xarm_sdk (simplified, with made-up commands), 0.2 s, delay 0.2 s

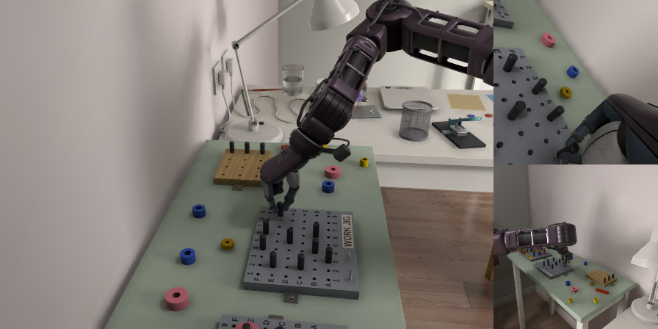R 502 -80 48, 0 0 -100, 91 42 0, 1, tips 13 29 104, 14 47 106, 6 38 52, -9 35 47, -18 35 42. Base. Camera 403 672 538, 18 -87 -47, -98 -19 -3
arm.set_servo_cartesian([501.6, -80.0, 48.4, -179.9, 0.0, 114.7])
arm.set_gripper_position(11)
arm.move_thumb(13.4, 28.9, 104.0)
arm.move_index(14.2, 47.4, 105.8)
arm.move_middle(5.6, 37.8, 52.5)
arm.move_ring(-8.6, 35.4, 46.7)
arm.move_little(-18.3, 35.1, 42.5)
base.move(0.0, 0.0, 0.0)

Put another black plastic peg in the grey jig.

arm.set_servo_cartesian([501.9, -80.0, 39.2, -179.9, 0.0, 114.7])
arm.set_gripper_position(0)
arm.move_thumb(15.5, 37.9, 101.5)
arm.move_index(15.5, 38.3, 102.6)
arm.move_middle(5.6, 37.2, 53.1)
arm.move_ring(-8.8, 35.1, 46.9)
arm.move_little(-17.9, 35.1, 42.4)
base.move(-0.1, -0.1, 0.0)
